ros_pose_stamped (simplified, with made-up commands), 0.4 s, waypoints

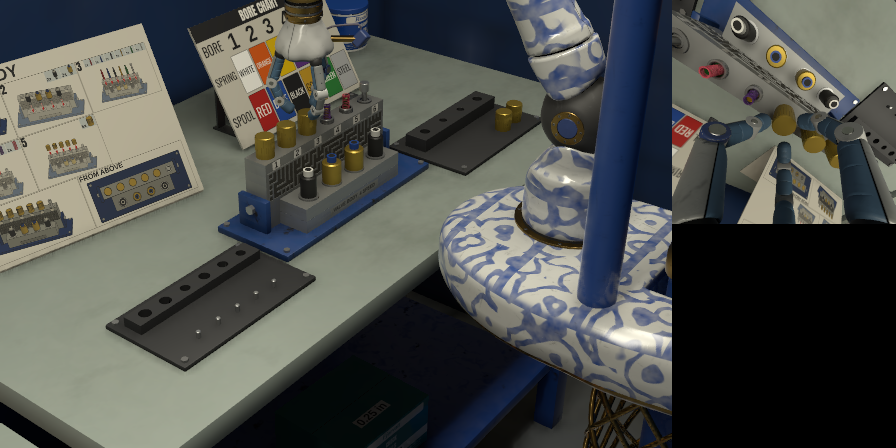R 524 39 180, 1 -1 -100, -12 99 -1, 35, tips 0 -26 146, 22 13 146, -22 13 146. Base. Camera -531 1280 938, 54 -67 -52, -78 -62 -1
pose: {position: {x: 0.5240, y: 0.0392, z: 0.1804}, orientation: {x: -0.062, y: 0.998, z: -0.006, w: 0.005}}
gripper: {position: 0.0354}
thumb: {thumb_x: 0.0000, thumb_y: -0.0257, thumb_z: 0.1463}
index: {index_x: 0.0221, index_y: 0.0133, index_z: 0.1464}
middle: {middle_x: -0.0221, middle_y: 0.0130, middle_z: 0.1463}
base: {forward: 0.0000, left: 0.0000, turn_left: 0.000}

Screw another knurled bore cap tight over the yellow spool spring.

pose: {position: {x: 0.5235, y: 0.0388, z: 0.1733}, orientation: {x: -0.511, y: 0.860, z: -0.002, w: 0.006}}
gripper: {position: 0.0348}
thumb: {thumb_x: 0.0000, thumb_y: -0.0254, thumb_z: 0.1463}
index: {index_x: 0.0220, index_y: 0.0133, index_z: 0.1464}
middle: {middle_x: -0.0219, middle_y: 0.0132, middle_z: 0.1462}
base: {forward: 0.0000, left: -0.0006, turn_left: 0.000}
